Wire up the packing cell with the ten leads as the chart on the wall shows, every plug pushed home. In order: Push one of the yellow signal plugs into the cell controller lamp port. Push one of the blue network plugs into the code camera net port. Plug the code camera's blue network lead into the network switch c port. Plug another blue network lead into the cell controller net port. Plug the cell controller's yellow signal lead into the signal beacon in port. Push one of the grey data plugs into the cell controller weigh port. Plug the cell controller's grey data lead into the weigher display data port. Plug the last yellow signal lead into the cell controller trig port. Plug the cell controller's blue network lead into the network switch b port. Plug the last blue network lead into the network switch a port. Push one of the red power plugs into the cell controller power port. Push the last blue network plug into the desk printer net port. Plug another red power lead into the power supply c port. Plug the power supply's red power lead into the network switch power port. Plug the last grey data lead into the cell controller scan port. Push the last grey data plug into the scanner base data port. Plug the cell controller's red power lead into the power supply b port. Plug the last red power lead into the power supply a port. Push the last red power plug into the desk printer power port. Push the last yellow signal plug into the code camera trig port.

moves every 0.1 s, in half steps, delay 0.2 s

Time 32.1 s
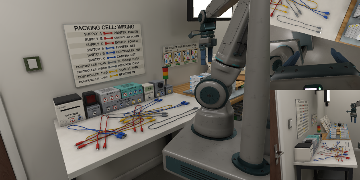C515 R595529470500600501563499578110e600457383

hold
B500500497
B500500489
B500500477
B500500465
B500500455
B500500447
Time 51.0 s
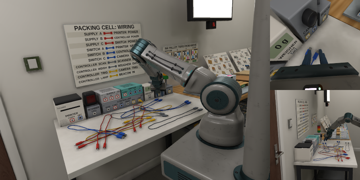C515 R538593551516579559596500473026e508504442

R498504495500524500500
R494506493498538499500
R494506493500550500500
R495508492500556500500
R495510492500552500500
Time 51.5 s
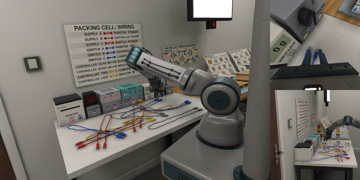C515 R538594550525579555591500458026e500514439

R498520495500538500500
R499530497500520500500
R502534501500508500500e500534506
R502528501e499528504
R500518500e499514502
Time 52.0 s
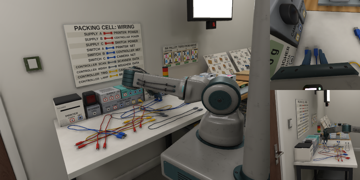C515 R537598548544579542569500427026e493535439

R500506500502500501474
hold
R497504501
hold
hold
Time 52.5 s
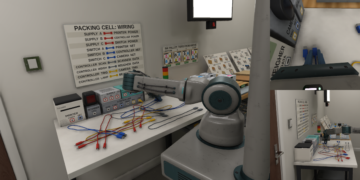C515 R537602548545579542567501426015e493538439

R497504501
hold
hold
R497490501
R497476501499498502500
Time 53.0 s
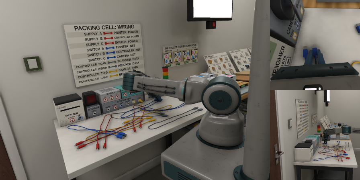C515 R537602548545579542567501426015e493538439

R506456502500490500500
R511446504500480500500
R522456508500462500500
R533472515500448500500
R537486516500442500500e568380523
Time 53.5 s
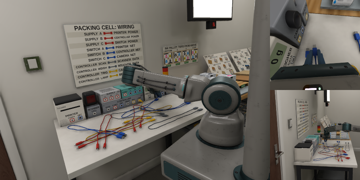C515 R538593549539579546575501434015e494530438

R533492515500440500500e598374535
R531496514500440500500
R531498514500444500500
R529500513500444500500
R529502515498440499500
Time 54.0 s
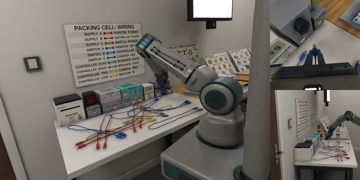C515 R547590553511579560598500481015e515499446

R532506516501434498500e619486541
R530516522500432500500
R521522529500438500500
R508528535500454500500
R491528541500474500500
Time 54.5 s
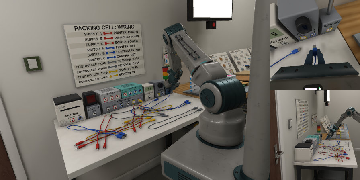C515 R556592558479580557593499536015e549489457

R483520540500488500500
R482510530
R491502518
hold
hold
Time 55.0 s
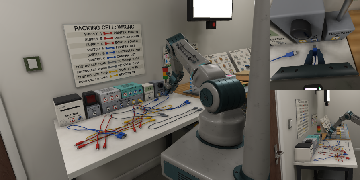C515 R553597567469580552585499552015e554501466

hold
hold
R495502509
R490502515
R489502519
R489500517
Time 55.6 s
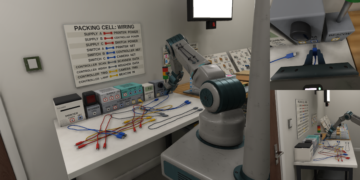C515 R552597568469580552585499552015e553502466

R490500515
R491500514
R494500511500500500500
R496502505
R496502505
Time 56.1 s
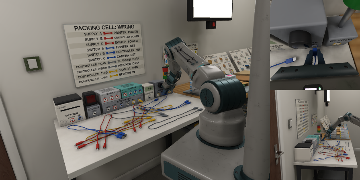C515 R550597572469580552585499552015e552506468

hold
R495502507
R491502512502500501500
R487502518503500503500
R487502518
hold
